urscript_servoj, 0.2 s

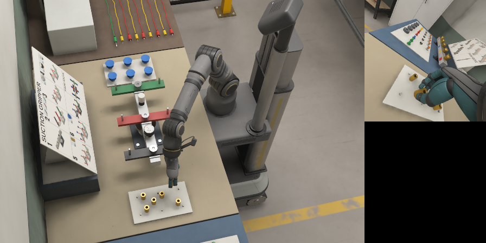R joints -21 21 31 88 7 40 -30, 372 409 902, 0 0 -100, 30 96 0, 10, tips 13 28 104, 20 49 105, 5 52 106. Torso joints 390. Base. Camera 602 1211 2491, -17 -54 -82, -97 23 5
servoj([-0.3749, 0.3610, 0.5331, 1.5443, 0.1305, 0.6970, -0.5193])
rq_move(223)
set_thumb([0.013, 0.028, 0.104])
set_index([0.020, 0.049, 0.105])
set_middle([0.005, 0.052, 0.106])
set_torso([0.390])
set_base([0.000, 0.000, 0.0000])

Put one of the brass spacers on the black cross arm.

servoj([-0.2148, 0.2796, 0.6213, 1.4895, 0.2807, 0.9219, -0.7817])
rq_move(255)
set_thumb([0.013, 0.038, 0.101])
set_index([0.019, 0.047, 0.104])
set_middle([0.005, 0.044, 0.103])
